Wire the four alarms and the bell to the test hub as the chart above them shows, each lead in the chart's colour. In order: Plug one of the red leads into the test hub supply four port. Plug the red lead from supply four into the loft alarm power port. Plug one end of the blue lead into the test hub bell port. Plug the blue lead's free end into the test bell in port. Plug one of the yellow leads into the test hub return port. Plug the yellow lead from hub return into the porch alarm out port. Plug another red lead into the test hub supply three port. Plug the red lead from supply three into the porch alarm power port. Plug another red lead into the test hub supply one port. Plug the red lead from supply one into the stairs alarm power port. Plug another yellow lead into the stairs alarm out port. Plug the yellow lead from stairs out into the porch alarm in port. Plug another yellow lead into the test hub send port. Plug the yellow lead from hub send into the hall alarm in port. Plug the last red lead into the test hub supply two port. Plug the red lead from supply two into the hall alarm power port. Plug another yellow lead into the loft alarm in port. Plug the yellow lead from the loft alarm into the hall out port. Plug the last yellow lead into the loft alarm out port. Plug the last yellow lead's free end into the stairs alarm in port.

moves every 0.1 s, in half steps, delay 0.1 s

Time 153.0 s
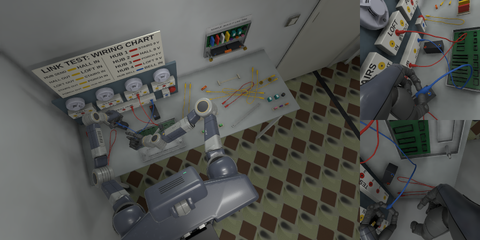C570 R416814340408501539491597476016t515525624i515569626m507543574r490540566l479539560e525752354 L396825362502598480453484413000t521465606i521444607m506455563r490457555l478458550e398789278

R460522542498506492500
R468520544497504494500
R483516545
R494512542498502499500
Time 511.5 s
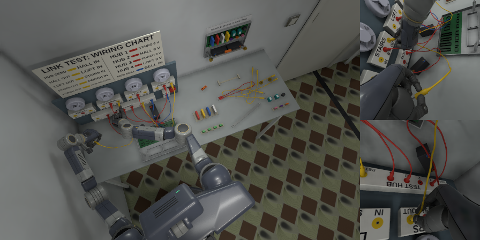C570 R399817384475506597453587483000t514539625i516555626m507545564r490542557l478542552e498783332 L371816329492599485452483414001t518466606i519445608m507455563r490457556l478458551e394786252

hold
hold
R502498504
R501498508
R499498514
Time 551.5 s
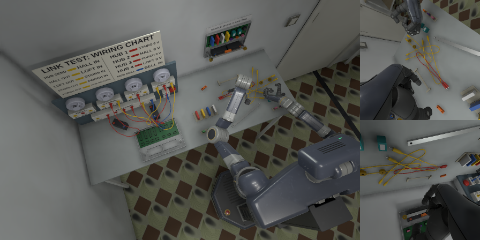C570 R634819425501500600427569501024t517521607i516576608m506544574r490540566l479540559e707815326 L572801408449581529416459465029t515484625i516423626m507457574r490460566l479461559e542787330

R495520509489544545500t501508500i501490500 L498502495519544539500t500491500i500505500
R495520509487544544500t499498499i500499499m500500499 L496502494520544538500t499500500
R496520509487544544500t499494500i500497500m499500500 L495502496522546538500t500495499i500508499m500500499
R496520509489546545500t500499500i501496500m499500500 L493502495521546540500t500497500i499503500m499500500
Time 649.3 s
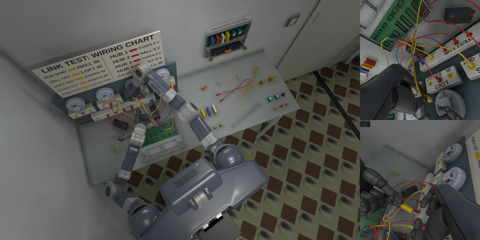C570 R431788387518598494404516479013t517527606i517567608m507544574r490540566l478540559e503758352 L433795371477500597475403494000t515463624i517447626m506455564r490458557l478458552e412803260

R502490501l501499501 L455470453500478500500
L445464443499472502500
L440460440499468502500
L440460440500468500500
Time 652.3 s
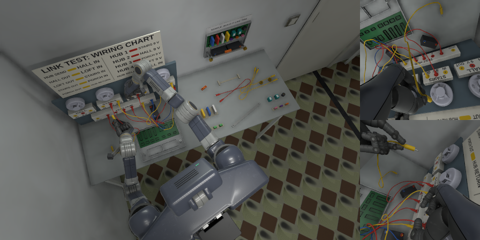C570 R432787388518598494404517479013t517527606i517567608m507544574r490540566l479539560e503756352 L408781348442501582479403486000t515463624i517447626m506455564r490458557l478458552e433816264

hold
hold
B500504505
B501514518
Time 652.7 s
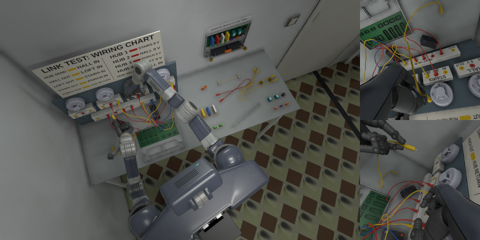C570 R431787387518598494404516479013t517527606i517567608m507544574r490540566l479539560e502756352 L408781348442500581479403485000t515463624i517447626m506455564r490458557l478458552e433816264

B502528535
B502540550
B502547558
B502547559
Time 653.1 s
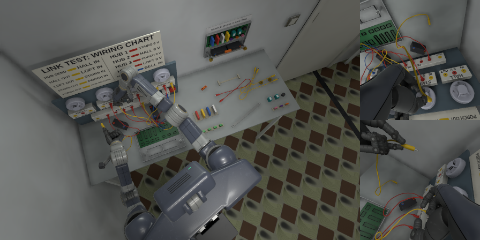C570 R404787369518598496407516467014t517527606i517567608m507544574r490540566l479539560e473756339 L386781328432501574481403483000t515463624i517447626m506455564r490458557l478458552e418816243

B502541552
B501530538
L519494510 B500515520
R520500512498500501500
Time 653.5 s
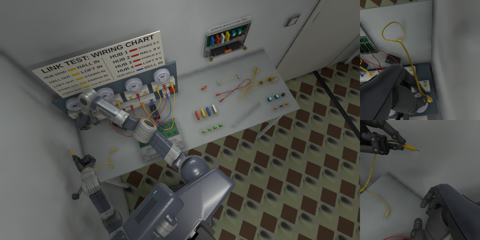C570 R372787341520598500413517455014t517527606i517567608m507544574r490540566l479539560e452756327 L360781297423500564483404480000t515463624i517447626m506455564r490458557l478458552e408816224

hold
hold
hold
hold
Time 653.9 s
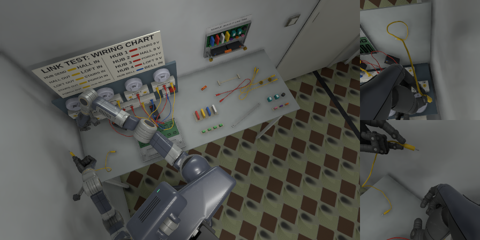C570 R375787343519598499412516454014t517527606i517567608m507544574r490540566l479539560e452756326 L363780299423501564484403481000t515463624i517447626m506455564r490458557l478458552e408816224

hold
R505498496
hold
hold
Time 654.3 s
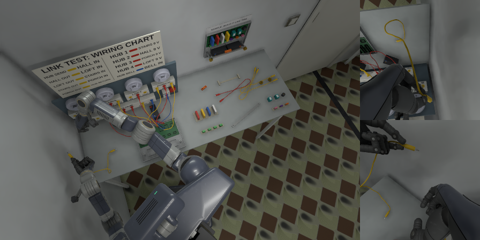C570 R374787342519598499413517454014t517527606i517567608m507544574r490540566l479539560e452756326 L361781297423500563483403480000t515463624i517447626m506455564r490458557l478458552e408816224

hold
hold
hold
hold
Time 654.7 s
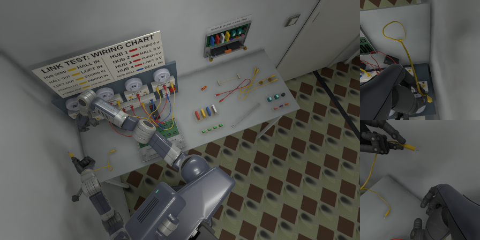C570 R374787342519598499413517454014t517527606i517567608m507544574r490540566l479539560e452755326 L362781298423500563483403480000t515463624i517447626m506455564r490458557l478458552e408816224

hold
hold
hold
hold
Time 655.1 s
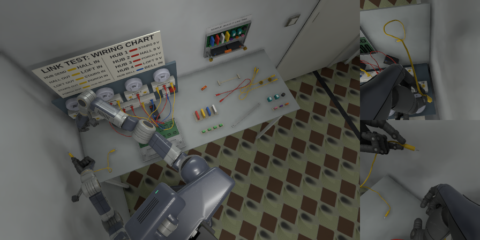C570 R374787342519598499413517454014t517527606i517567608m507544574r490540566l479539560e452756326 L362781298423500563483403480000t515463624i517447626m506455564r490458557l478458552e408816224

hold
R511512501501510502500t500501500i500498500
R519528508503522503500t500502500i500498499
R531546516504534502500t500506498i501494497m500500498r500500498l500501498
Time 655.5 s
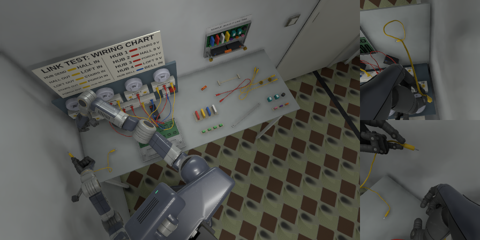C570 R375789342519598499410517459013t517527606i517566608m507544574r490540566l479539560e455764330 L362781298423500563483403480000t515463624i517447626m506455564r490458557l478458552e408816224

R538558521505544503500t500502499i500498499m499500500r499500500l500501500
R543572524505552506500t501506498i501494498m500500498r500500498l500500498
R547580526505560506500t500499501i500499501m500500501r500500501l500500501
R545584520505564506500t500498502i499502502m500500502r500500501
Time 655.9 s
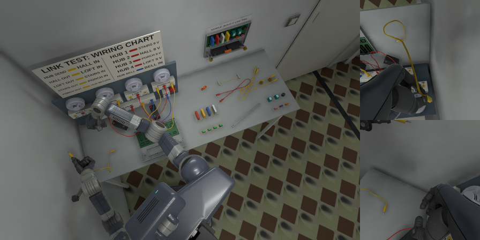C570 R383804348514599497401514494005t518532605i518561606m506544572r490540565l479539558e469787334 L362781298423501563483403480000t515463624i517447626m506455564r490458557l478458552e408816224

R536586509505564506500i499504502m500500502
R517586489507564505500t500498501
R498584466508566506500
R483586447508564506500
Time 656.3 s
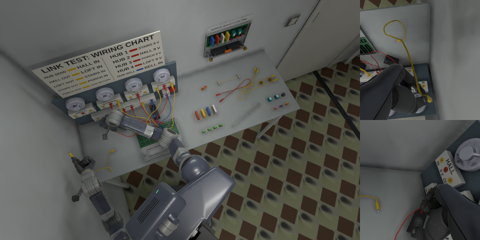C570 R388823348508600495410509543010t517530607i517565608m506543574r490540566l479540559e478804327 L362780298423500563483403480000t515463624i517447626m506455564r490458557l478458552e408816224

R476586439507564505500e488536450
R476586439507562505500e479522452
R480586447507556505500
R486582460505542503500
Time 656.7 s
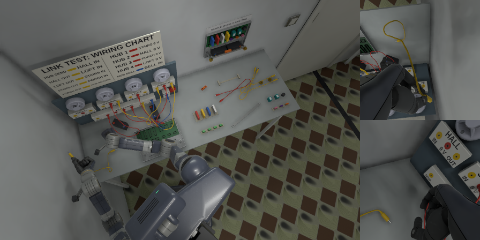C570 R383842336502600498440503580010t517529607i517565608m506543574r490540566l479540559e475811315 L362780298423500563483403480000t515463624i517447626m506455564r490458557l478458552e408816224

R494574477504524502500
R498558488501510502500
R500538497
R502520499
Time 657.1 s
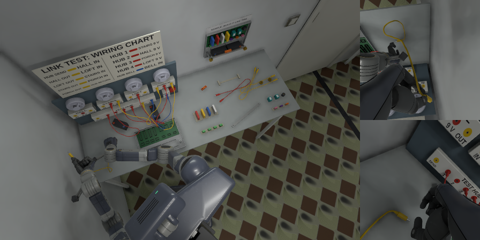C570 R381857332500600500453500588010t517529607i517565608m506543574r490540566l479540559e473813311 L362781298423501563483403480000t515463624i517447626m506455564r490458557l478458552e408816224

hold
R503500497
hold
hold
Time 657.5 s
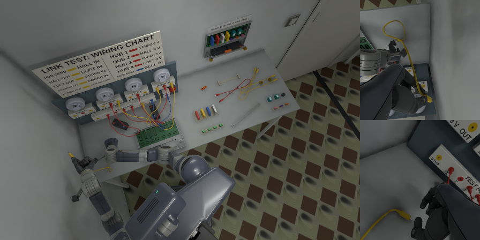C570 R381859332500600500453500588010t517529607i517565608m506543574r490540566l479540559e474813311 L362781298423500563483403480000t515463624i517447626m506455564r490458557l478458552e408816224

hold
R501498502
R498498501
hold
hold
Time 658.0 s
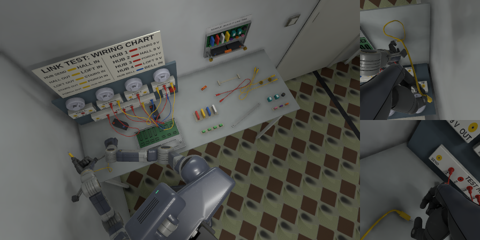C570 R381859332500600500453500588010t517529607i517565608m506543574r490540566l479540559e473813311 L362781298423500563483403480000t515463624i517447626m506455564r490458557l478458552e408816224

hold
R500506497
R496516495
R494528492500502500500
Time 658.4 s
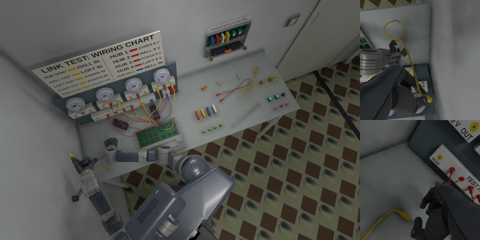C570 R380861332500600500453500588010t517529607i517565608m506543574r490540566l479540559e473813310 L362781298423500563483403480000t515463624i517447626m506455564r490458557l478458552e408816224

R492536491
R494536492501500502500
R500532497
R503524497
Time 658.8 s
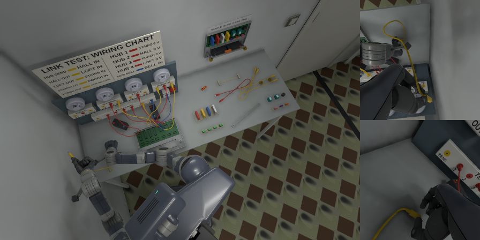C570 R379868330500600500454500589010t517529607i517565608m506543574r490540566l479540559e471812309 L362781298423501563483403480000t515463624i517447626m506455564r490458557l478458552e408816224

R502514499
R502506499
hold
hold
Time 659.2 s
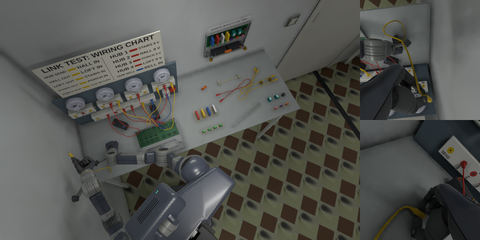C570 R379871330500600500454500589010t517529607i517565608m506543574r490540566l479540559e471813308 L362781298423500563483403480000t515463624i517447626m506455564r490458557l478458552e408816224

Rt500504500i500496500
R503498500t500505500i501495500
Ri501495500
Ri501495500
Rt500501500i500495500
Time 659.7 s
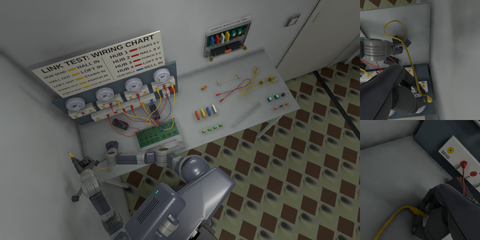C570 R379871330500600500454500589003t517534607i518560608m506543574r490540566l479540559e471813308 L362781298423500563483403480000t515463624i517447626m506455564r490458557l478458552e408816224

Rt500501500i500495500
Rt500499499i500498499
Rt501505496i501494496m500500498r500500498l500500498
Rt501510494i502490493m500500497r500500497
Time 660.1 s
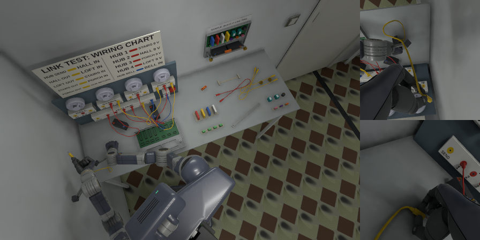C570 R379871330500600500454500589001t517534606i519556608m506543574r490540566l479540559e471813308 L362781298423500563483403480000t515463624i517447626m506455564r490458557l478458552e408816224

Rt501512494i502489493m500500497l501500497
Rt501513494i502488493m500500497r500500497
R502494499i503487493m500500497r500500497l501501498
R503486497m500500497l501500498
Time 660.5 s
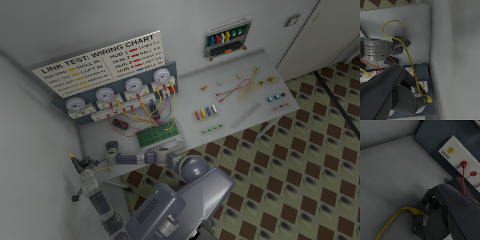C570 R379871330500600500454500589000t518535606i522556608m506544570r490540562l479540556e471813308 L362781298423500563483403480000t515463624i517447626m506455564r490458557l478458552e408816224

R503472497m500500497r500500497l500500498
R506458498
R512440498500498500500m500500497r500501497l500500498e505496516
R520430496499494498500
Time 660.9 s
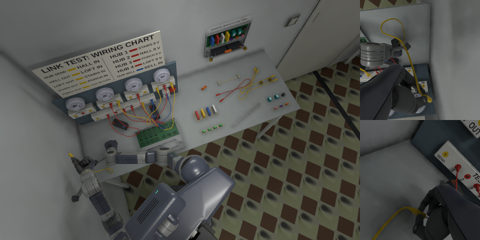C570 R380862330500600500453500588000t517535606i518556608m507544566r490540559l479540554e473813310 L362781298423500563483403480000t515463624i517447626m506455564r490458557l478458552e408816224

R536424499499488498500m500500497r500501498l500501498
R552422504497484497500
R562420506499480496500
R568422507499476496500i503487492m500501499r500501499l500501499 L504498499
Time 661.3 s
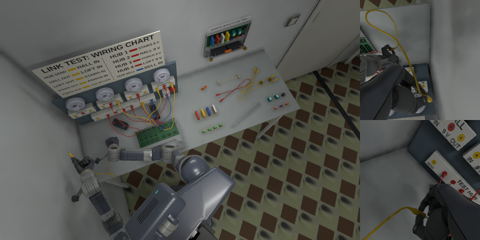C570 R388847330501600499445501584000t517535606i518556608m507544564r490541557l478541552e478815312 L362781298423500563483403480000t515463624i517447626m506455564r490458557l478458552e408816224

R570422507499474496500 L511500507500502500500
R570422507498472494500e535502523 L522502521
R571426512496470495500t502512493r499501499e531496529 L540506540500506500500
R574426515496468495500 L555508555500508500500
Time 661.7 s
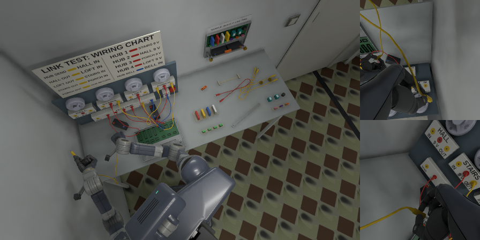C570 R405828332504600499427504569000t517535606i519556608m507545563r490542556l478542551e489817317 L367781303424500565483403481000t515463624i517447626m506455564r490458557l478458552e409816226

R576428518498466494500 L565510563500510500500
R576430518497464493500 L570510567500510500500
R576430518497464493500 L570510567500510500500
R576430518498462494500 L568510568500512500500
